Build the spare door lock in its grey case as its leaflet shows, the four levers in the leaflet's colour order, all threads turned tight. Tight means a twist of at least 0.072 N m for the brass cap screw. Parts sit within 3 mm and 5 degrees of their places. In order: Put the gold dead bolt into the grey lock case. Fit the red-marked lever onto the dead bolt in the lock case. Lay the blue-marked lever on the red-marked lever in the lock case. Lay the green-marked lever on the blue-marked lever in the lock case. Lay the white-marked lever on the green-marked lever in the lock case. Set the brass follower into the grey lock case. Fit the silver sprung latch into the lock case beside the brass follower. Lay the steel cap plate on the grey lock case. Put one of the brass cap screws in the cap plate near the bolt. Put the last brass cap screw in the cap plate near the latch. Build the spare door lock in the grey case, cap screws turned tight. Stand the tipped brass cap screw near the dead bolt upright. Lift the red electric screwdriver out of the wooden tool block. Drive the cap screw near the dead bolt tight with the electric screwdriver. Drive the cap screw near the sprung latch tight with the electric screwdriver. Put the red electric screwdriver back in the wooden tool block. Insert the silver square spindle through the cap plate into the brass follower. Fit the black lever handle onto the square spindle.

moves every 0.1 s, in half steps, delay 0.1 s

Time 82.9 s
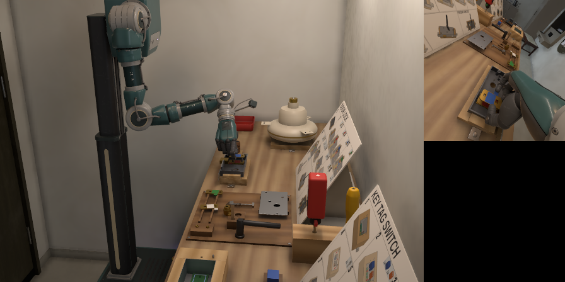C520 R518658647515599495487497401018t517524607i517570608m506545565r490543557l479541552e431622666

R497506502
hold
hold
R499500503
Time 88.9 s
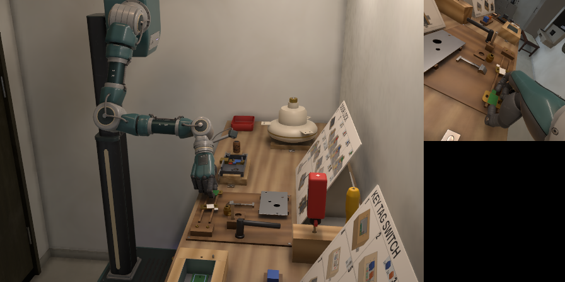C520 R499668593519598495485498401019t517523607i517570608m506544574r491540566l479539560e412614638

Rt500506498i501494497m500500497r500500497l500500497
Rt500507498i501493497l501500497
Rt501508498i501493498m500500497r500500497
Ri501495499m500500497r500500497l501501498
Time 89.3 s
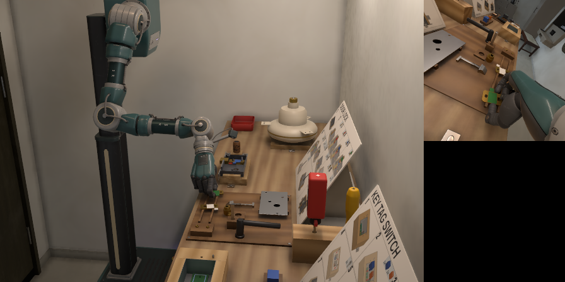C520 R499668593519598495485498401013t517527605i518566606m506544572r490540563l479539557e412614638

Rm500500497l500500498
Rt500506499i501494499m500500497r500500497l500500498
Ri501493498m500500497r500500497l500500498
Rt500507498m500500497l500501498
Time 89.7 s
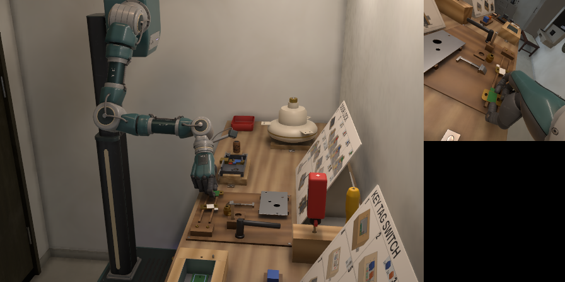C520 R499668593519598495486497401012t518528606i518565606m506544568r490540561l479539555e412614638

R501488506i501492498m500500497r500501498l500501498e499498491
R505466516e499498491
R507458519t500508497i501492497m500501498r499501498l500501498
R504474514
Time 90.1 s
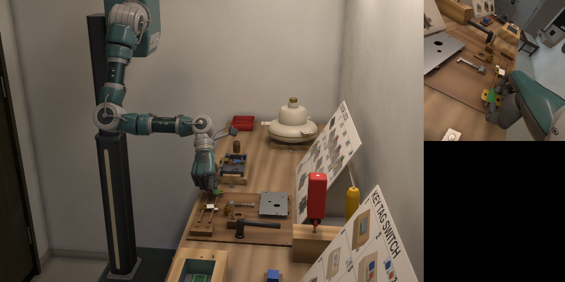C520 R500665594518598495485497401011t518528606i518565608m506544565r491541558l479541553e411614637

Rt500506498i501493497m500501498r499501499
Rt500504499i501495498r500502499l500501499
Rt500503499i501496498m500500501r500502500l500500501
Rr500501501
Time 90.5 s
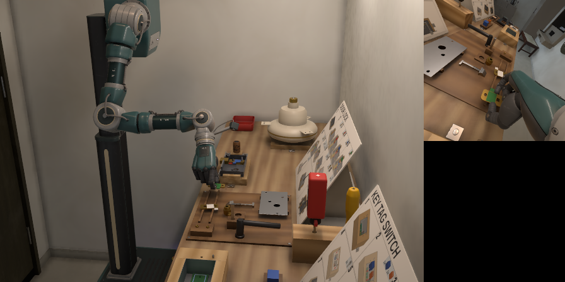C520 R500662596518598495486497401012t518528607i517565608m506545563r490542556l478542551e412614638

Re505510525
Rt499503498m500500501e510522554
Re518528571
Re520526571
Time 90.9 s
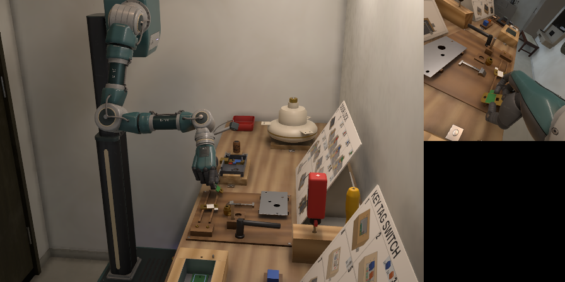C520 R500662596519598495486498401012t518528607i518565608m506545564r490543557l478541552e413616643

R498498501e525522571
R497498499498500501500e527516567
Re518508543
R497500502
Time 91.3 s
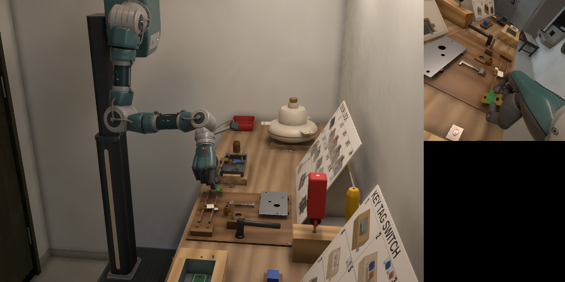C520 R501662596519598495486498401012t517528607i518565608m506545565r490543557l478541552e418621657

hold
hold
R512480537e495498484
R526462573e493494467
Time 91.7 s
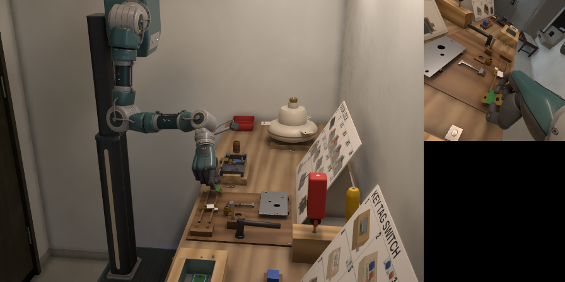C520 R500662596518598495486498401012t517528607i518565608m506545565r490543557l478541552e418621659

R535462597e501494465
R537474604t500504498i500495498e515496473
R537482608t501505498i501494497m500500499r500500499l501500499e526500492
R539484607i501493497e535502501
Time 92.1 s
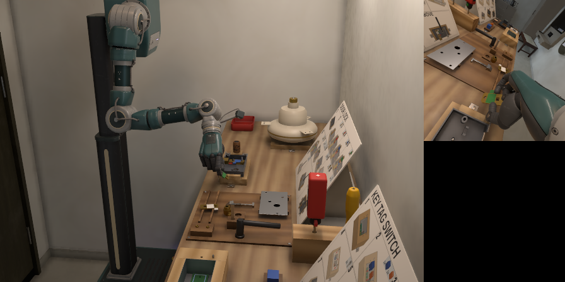C520 R507656612518598494486497401012t517528607i518565608m506545565r490543557l478541552e419620654

R537488608t500507497e540502509
R538490605i502492497m500500499r500501499e545504525
R534498598e540506542
R529508587i501492496e535506545
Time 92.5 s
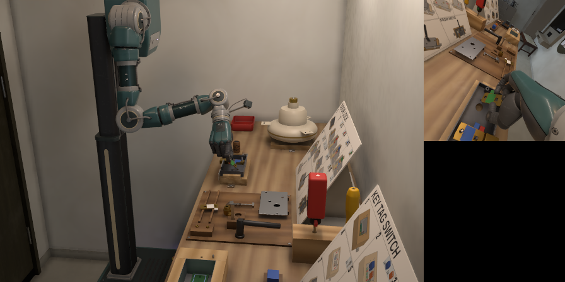C520 R515653633518598494486497401012t517528607i518565608m506545564r490543556l479541551e427621656

R520520562
R513524539502498499500
R504518519
hold
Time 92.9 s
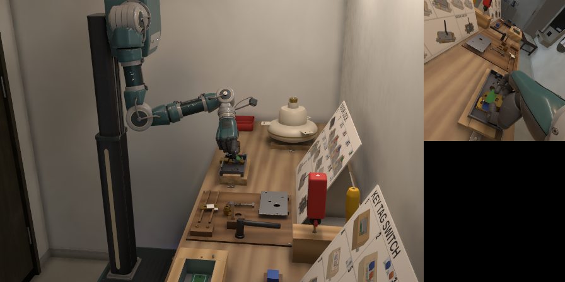C520 R519656646518598494486497401012t517528607i518565607m506545563r490543556l479541551e432622663

hold
Rt501505498i500497500
Rt500497502i499502504m500499511r500497510l500498508
Rt500499503i499500504
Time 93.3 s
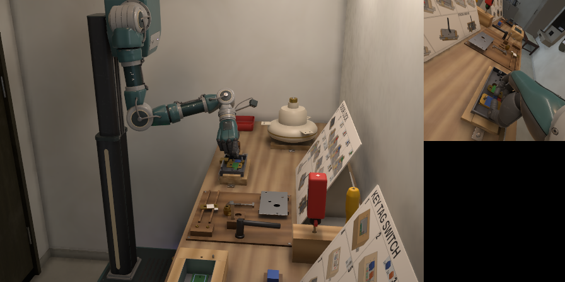C520 R520657648518598495487497401000t517535604i519557604m506545563r490543556l479541551e432622664

Rt500500503i500498503l500498507
Rt500503501i500496501
Rt500504500i500495500
Rt500504500i501495500
